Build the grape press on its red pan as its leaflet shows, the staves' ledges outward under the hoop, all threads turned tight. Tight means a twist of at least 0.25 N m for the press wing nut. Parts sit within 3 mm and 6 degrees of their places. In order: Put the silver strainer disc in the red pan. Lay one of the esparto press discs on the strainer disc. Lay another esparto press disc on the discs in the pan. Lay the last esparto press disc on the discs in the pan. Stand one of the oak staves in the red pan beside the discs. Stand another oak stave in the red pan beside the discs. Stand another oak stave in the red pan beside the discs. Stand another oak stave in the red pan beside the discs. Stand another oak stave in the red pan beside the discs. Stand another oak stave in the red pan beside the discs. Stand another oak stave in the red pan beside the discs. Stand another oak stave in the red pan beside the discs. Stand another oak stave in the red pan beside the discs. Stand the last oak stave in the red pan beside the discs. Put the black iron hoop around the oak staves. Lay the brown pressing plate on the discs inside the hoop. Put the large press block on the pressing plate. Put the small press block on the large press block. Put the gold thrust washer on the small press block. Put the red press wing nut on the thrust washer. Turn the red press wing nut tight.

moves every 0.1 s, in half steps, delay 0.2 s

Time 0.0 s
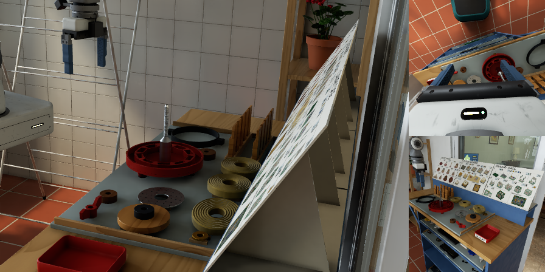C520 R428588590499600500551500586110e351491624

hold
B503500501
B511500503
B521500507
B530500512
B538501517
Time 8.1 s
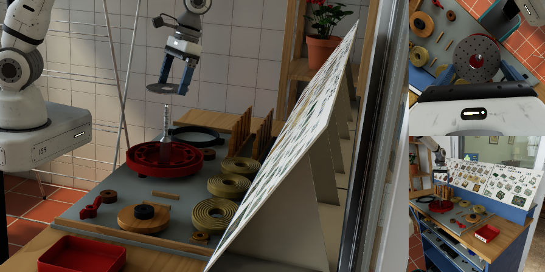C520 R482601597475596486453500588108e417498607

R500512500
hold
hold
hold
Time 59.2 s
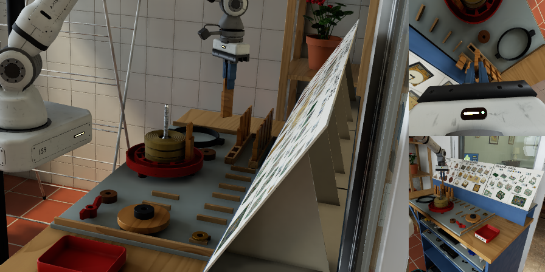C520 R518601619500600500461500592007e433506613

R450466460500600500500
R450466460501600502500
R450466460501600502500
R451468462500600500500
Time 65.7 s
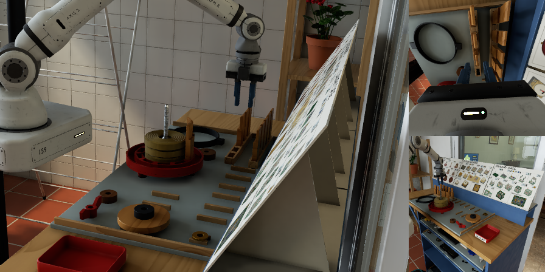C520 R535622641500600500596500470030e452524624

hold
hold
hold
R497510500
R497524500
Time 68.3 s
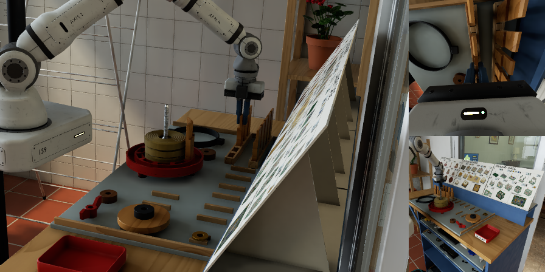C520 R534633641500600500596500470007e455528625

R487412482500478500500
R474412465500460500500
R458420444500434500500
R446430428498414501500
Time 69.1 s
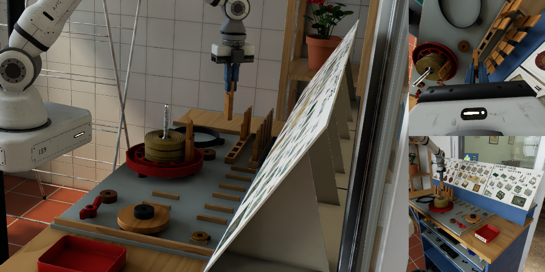C520 R520603622501600501587499550007e434508614

R437456417498398501500
R436454415496398501500
R436456415496398501500
R437460417498400501500
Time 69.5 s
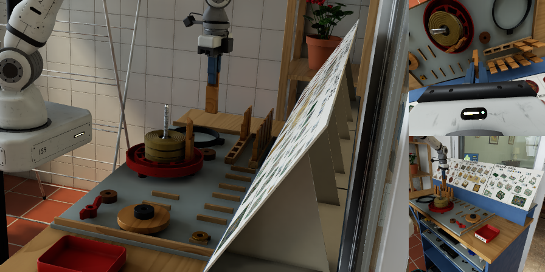C520 R508595607501600501540499592007e424501609

R441472419498404501500
R445490424498410501500
R455518441498426501500
R468544457498446501500
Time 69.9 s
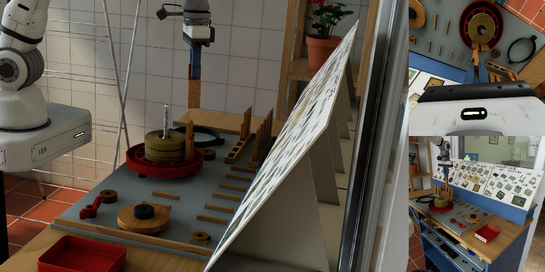C520 R494588589501600501463500593007e409495603

R484578475498468501500
R493600488498486501500
R499606498
R500598500
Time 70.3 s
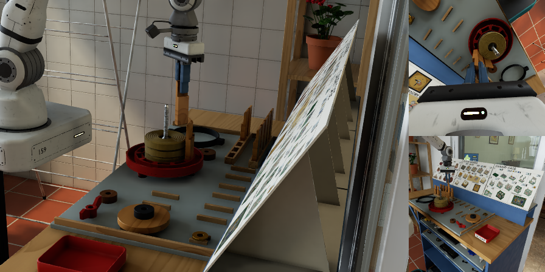C520 R489603583500600500440499580007e412497601

R500574500
R500552500
R500532500
R498520501
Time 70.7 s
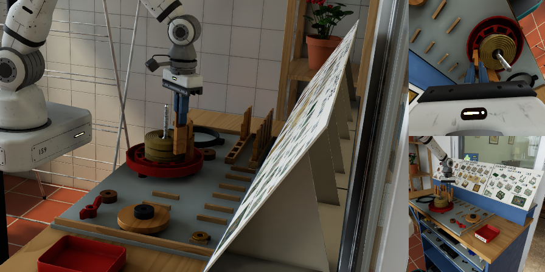C520 R490619583499600500440500580007e421500599

R500508500
hold
R500500500
hold
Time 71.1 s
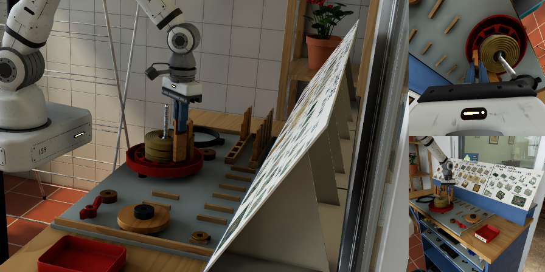C520 R489622583500600500440500580007e422501598

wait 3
R500504500
R500508500
R500510500
R500510500
R500510500
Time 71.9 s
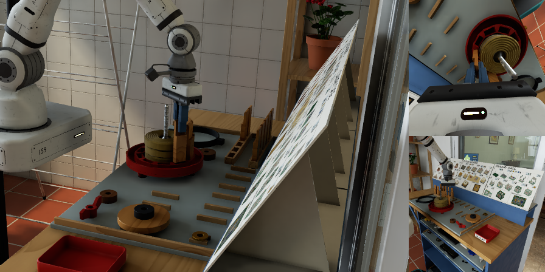C520 R489623583500600500440500580007e423502598

R500510500
R500510500
R500510500
R500510500
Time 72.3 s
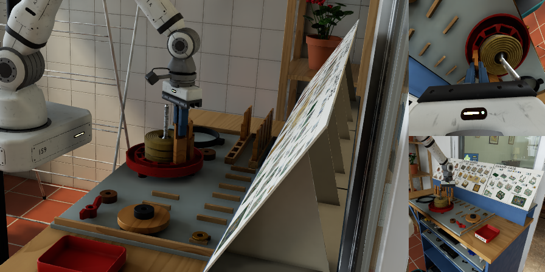C520 R490625583500600500440500580007e425502598

R500510500
R498510501
R498508501
R500500500
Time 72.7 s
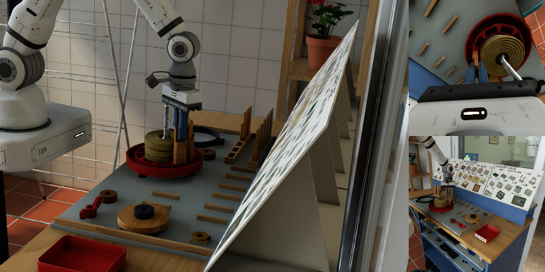C520 R490628583500600500440500580007e426503598

hold
R500500500
hold
hold
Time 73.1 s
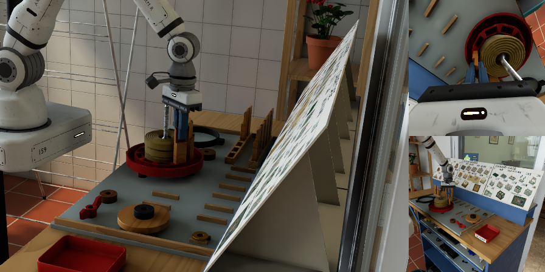C520 R490628583500600500440500580007e426503598

hold
R500500500500500500515
hold
hold
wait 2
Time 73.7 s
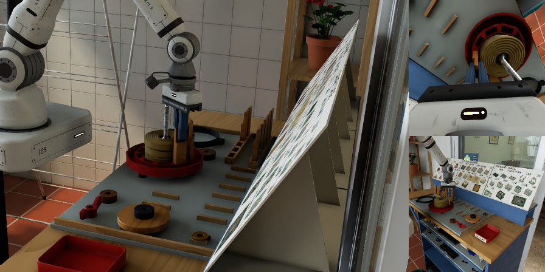C520 R490628583500600500440500580013e426503598

hold
R498496501
R498486501
R500470500
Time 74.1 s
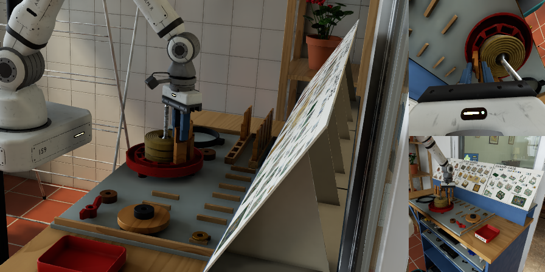C520 R490627583500600500440500580022e426503598

R500446500
R504424505500498500500
R512408519500494500500
R523408538500490500508
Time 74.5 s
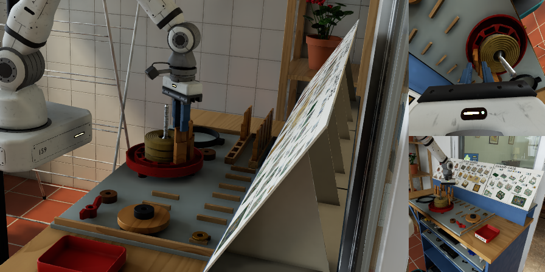C520 R490620583500600500440500580022e422501599

R541426562500486500500
R557448585500480500500
R567474599500474500500
R572492606500474500500
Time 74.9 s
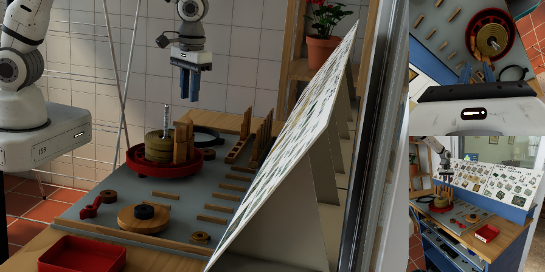C520 R498601595500600500431500573030e417498604

R573508607502474499500
R572518609502472499500
R571524607500472500500
R571526607500474500500
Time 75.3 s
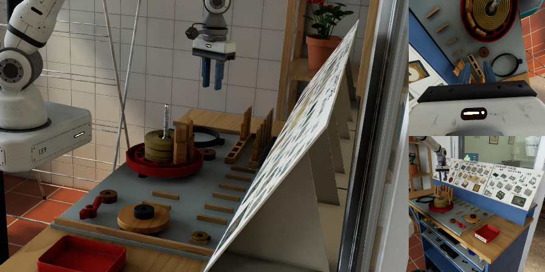C520 R513602617500600500419500558030e428504612

R572528606502474499500
R571532604502474499500
R567542599502474499500
R559552588502478499500
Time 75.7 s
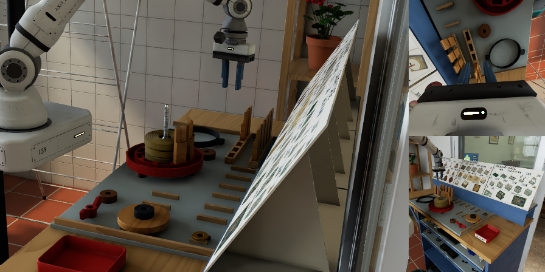C520 R526606636500600499410500544030e439512619

R545562564502484499500
R529562538502490499500
R512550516
R504532505
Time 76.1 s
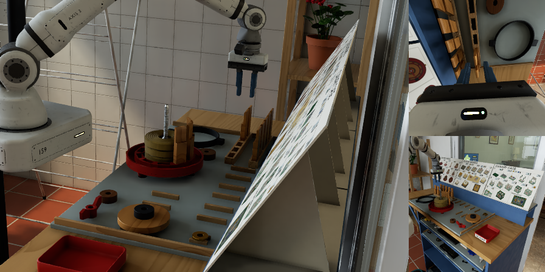C520 R537619653500600500405500530030e454527630

hold
hold
R500500500
hold
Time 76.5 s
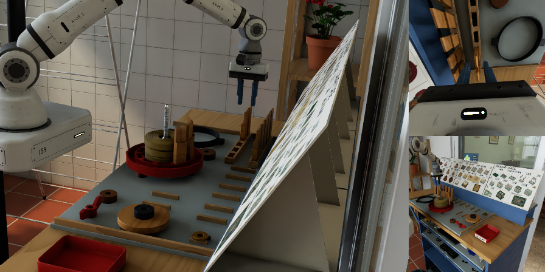C520 R538623654500600500404500530030e455529630

R500500500
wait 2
R502510499
R503524500500498500500
R503542500
R503550500
R502546499
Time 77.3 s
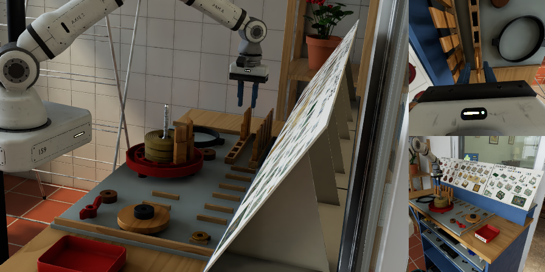C520 R538626653500600500404500529030e456530630

R500532500
R500514500
R498504501
hold
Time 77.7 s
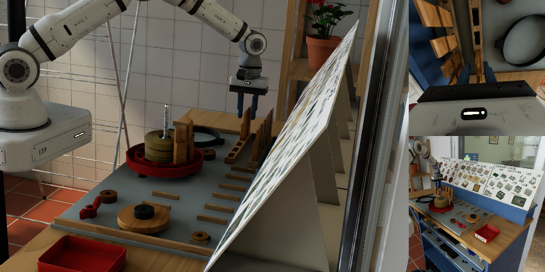C520 R539635653500600500404500529030e459534631

R499500498500500500470
hold
R500500500
hold
hold
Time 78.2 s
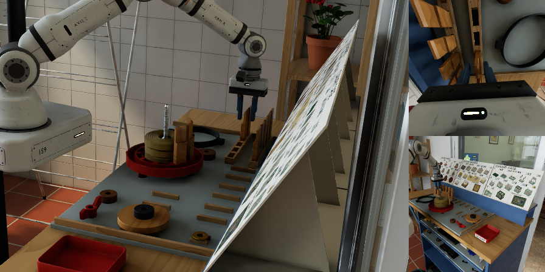C520 R538635653500600500404500529022e459534631

hold
hold
hold
hold
hold
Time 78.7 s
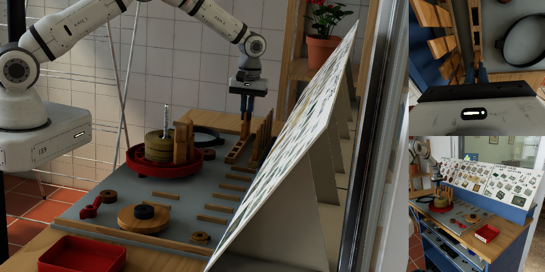C520 R538635654500600500404500529007e459534631

R500488500
R500474500
R499452498
R498436497499504498500
R486426488500516500500
R471430474500532500500
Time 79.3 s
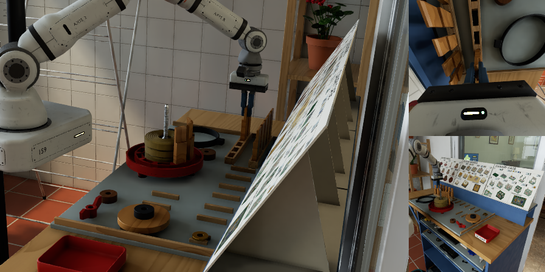C520 R538630653500600500404500529007e457532631

R450440453501554502500
R431448439501572502500
R420456427501586502500
R414460422500594500500
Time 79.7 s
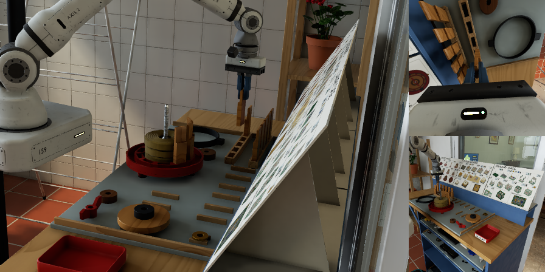C520 R531615647501600500417500555007e446518625

R411462419498598501500
R410460420500598503500
R410462420501598502500
R413466421501596502500
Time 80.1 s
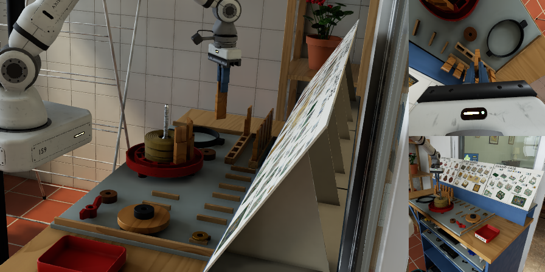C520 R513607631501600500470500595007e429504616

R420478427501588502500
R432496436500576503500
R450524453498558501500
R466546468498540501500
